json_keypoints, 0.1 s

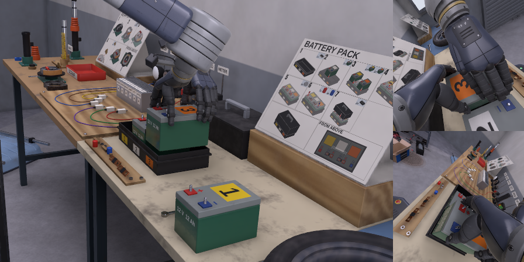R 349 142 155, -3 -1 -100, -30 96 0, 93, tips 17 -1 125, 20 107 122, 3 106 125, -13 107 122, -27 99 105. L 431 178 155, -19 -5 -98, -29 96 1, 94, tips 14 3 125, 21 -107 122, 3 -107 125, -12 -108 121, -28 -102 103. Base. Camera 150 -1063 534, 22 92 -32, 97 -22 6
{"right": {"points": [352.9, 142.7, 275.2, 366.0, 87.9, 155.1, 332.6, 196.1, 155.4], "thumb": [16.9, -1.3, 125.2], "index": [20.2, 107.5, 122.1], "middle": [3.2, 106.5, 125.4], "ring": [-13.3, 106.6, 121.9], "little": [-27.2, 99.1, 105.0]}, "left": {"points": [454.6, 184.2, 272.6, 414.7, 232.5, 155.4, 448.1, 123.0, 154.8], "thumb": [14.4, 2.6, 125.4], "index": [21.1, -106.8, 122.3], "middle": [3.3, -106.9, 125.2], "ring": [-12.3, -107.9, 120.6], "little": [-28.0, -102.1, 103.5]}, "base": [0.0, 0.0, 0.000]}

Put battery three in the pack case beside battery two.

{"right": {"points": [348.4, 144.6, 276.5, 361.3, 97.7, 156.3, 332.3, 191.5, 156.7], "thumb": [16.9, 41.0, 123.0], "index": [20.6, 89.0, 126.2], "middle": [3.6, 90.8, 126.2], "ring": [-12.3, 100.2, 123.5], "little": [-27.8, 100.4, 103.9]}, "left": {"points": [451.9, 185.0, 276.9, 414.9, 226.9, 159.6, 444.5, 131.5, 158.7], "thumb": [16.0, -39.5, 124.2], "index": [21.1, -88.1, 126.0], "middle": [3.7, -91.2, 126.2], "ring": [-12.0, -102.5, 122.0], "little": [-27.8, -102.5, 103.7]}, "base": [-0.1, 0.1, 0.000]}
